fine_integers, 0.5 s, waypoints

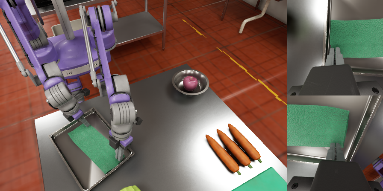R 454 -81 824, -6 16 -98, -94 -34 0, 2. L 663 -6 824, 10 -23 -97, -91 -41 0, 2. Camera 1007 -34 1576, -59 25 -77, 43 90 -4
45434,-8084,82399,-24812,17493,2182,200,66335,-620,82439,25097,-16230,3156,217

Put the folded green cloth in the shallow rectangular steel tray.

48610,-11985,85349,-24488,21626,-2522,4000,66029,-4926,85458,25971,-13433,5093,4017
